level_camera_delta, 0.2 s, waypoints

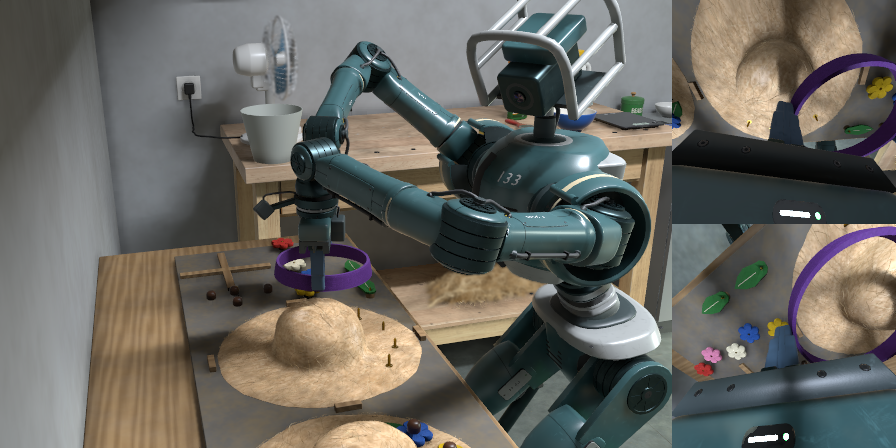R -26 507 1296, 0 100 0, -6 0 -100, 0. L -37 506 1120, 0 100 1, 6 -1 100, 0. Base. Camera 639, -1 34 94, 100 2 0

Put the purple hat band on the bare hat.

R499500500500500500501 L500500501500500500500 B500502501
